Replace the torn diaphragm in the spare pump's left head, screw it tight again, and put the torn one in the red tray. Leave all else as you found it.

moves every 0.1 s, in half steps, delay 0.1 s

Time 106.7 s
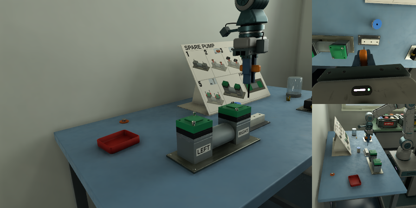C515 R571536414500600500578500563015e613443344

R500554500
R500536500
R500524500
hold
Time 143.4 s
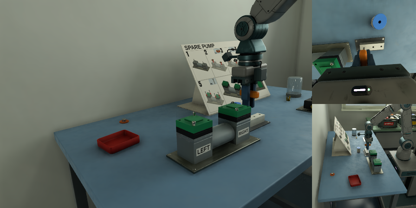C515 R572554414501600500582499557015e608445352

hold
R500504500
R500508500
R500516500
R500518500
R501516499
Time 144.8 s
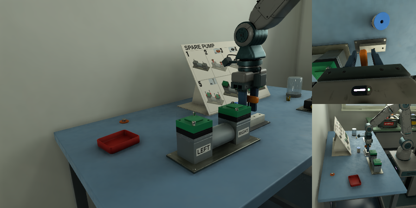C515 R572558414501600500582499557044e607445354

hold
hold
hold
R500486500
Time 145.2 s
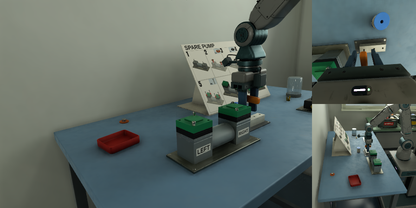C515 R572558414501600500582499557044e607445354

R500466500
R500438500
R497420495500502500536
R473422476
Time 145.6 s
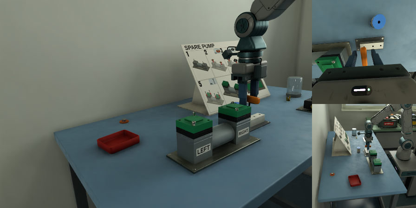C515 R571550414501600500582499557045e609444351

R446440452500500500500
R423466433
R417484425
R414494422
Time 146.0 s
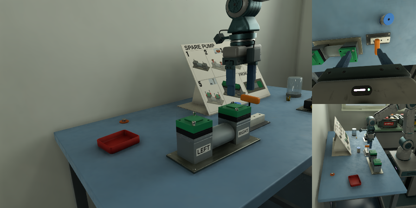C515 R560539404501600500582499557080e611443343

R414498422
R412498424
R412498424
R414498422
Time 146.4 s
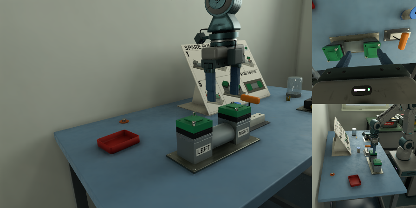C515 R543538388501600500583499556080e608443342

R415500424
R424500432
R435502444
R458506463e482506514
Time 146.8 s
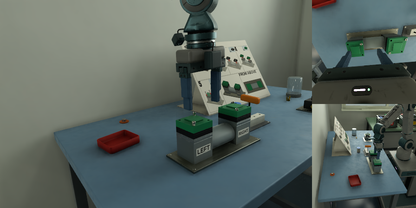C515 R527538374501600500583499556080e602444344

R478510480
hold
hold
hold
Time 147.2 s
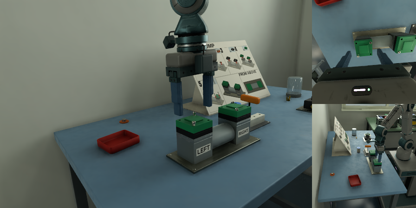C515 R522540370501600500583500556080e599445346

R500500500
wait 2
R501512501501500501500
R500526503
R499542501
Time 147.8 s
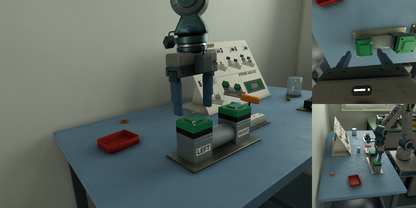C515 R522540370500600500582500557080e599445346

R500548500
R500544500
R501536501
R500524500
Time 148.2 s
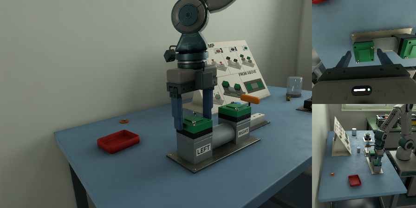C515 R522549370500600500583500556080e596446348

R500514500
R500506500
hold
hold
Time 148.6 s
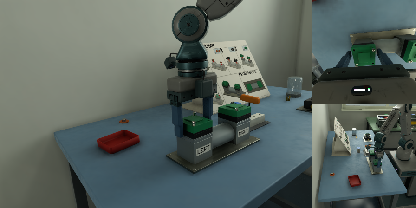C515 R522552370500600500583500556080e594447350

R500500500500500500460
R500500500500500500460
R500500500500500500460
R500498500500500500490
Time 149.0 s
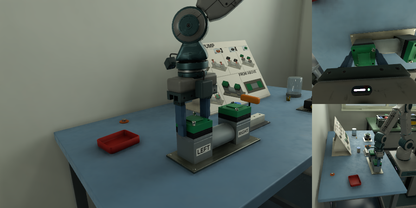C515 R522553370500600500583500556059e594447350

R500498500500500500490
R500500500500500500490
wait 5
R500494500
R500490500
R500488500
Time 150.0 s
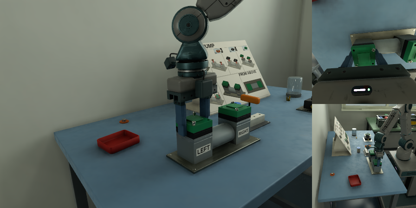C515 R522552371500600500583500556059e594447350

R500488500
hold
hold
hold
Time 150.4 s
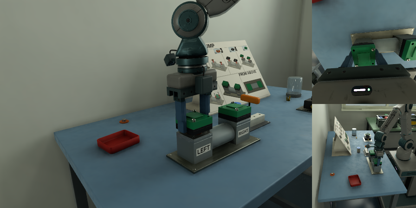C515 R522550370500600500583500556059e595447349

R500490500
R500480500
R500470500
R500470500
R501474499
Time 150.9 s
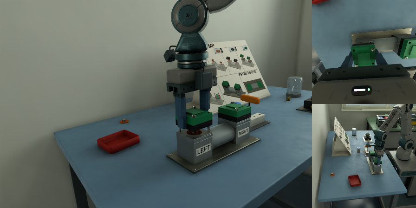C515 R522547371500600500583500556059e596446348

R500482500
R500490500
hold
hold
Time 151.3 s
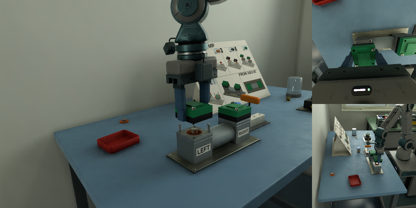C515 R522543370500600500583500557059e597446347

R486498495
R468498488
R441498476
R419500467
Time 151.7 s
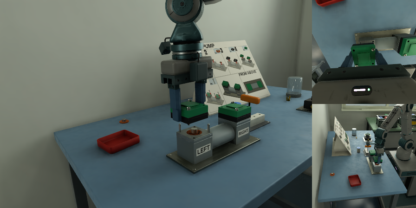C515 R518543369500600500583500556059e596446348

R403502461
R399510460
R405528463
R418548469
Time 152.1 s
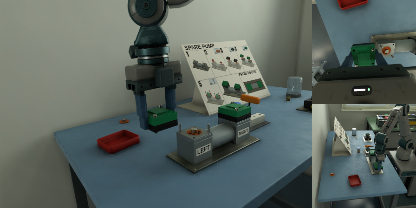C515 R499544361501600500582500557059e582452352

R446562479
R475566491
R494558497
R500550500
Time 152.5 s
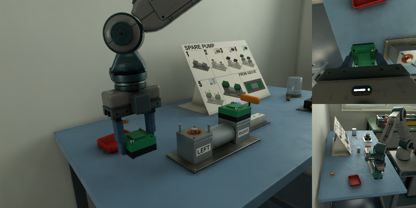C515 R490557358500600500583500556059e569459355

R500544500
R501542501
R501538501
R503532500
